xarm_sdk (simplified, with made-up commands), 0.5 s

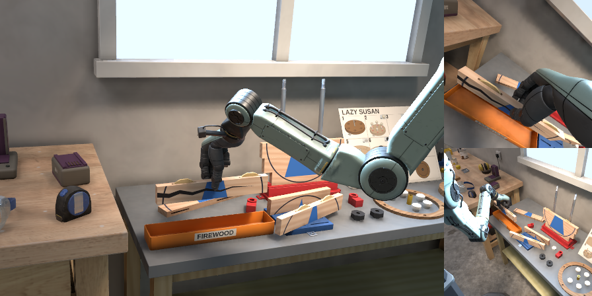R 629 233 163, 0 0 -100, 95 -32 0, 13, tips 20 38 148, 31 70 150, 8 70 150, -13 52 67. Base. Camera -282 992 638, 72 -62 -31, -64 -77 6
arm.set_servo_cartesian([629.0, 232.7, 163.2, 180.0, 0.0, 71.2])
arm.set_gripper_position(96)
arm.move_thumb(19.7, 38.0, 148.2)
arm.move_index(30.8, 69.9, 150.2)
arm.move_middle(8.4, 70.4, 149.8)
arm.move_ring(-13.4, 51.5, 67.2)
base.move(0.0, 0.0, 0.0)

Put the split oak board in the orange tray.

arm.set_servo_cartesian([628.1, 232.7, 115.6, 180.0, 0.0, 71.2])
arm.set_gripper_position(0)
arm.move_thumb(22.7, 64.5, 139.0)
arm.move_index(28.4, 55.8, 144.9)
arm.move_middle(7.3, 57.4, 143.7)
arm.move_ring(-13.3, 51.6, 67.1)
base.move(0.1, 0.0, 0.0)
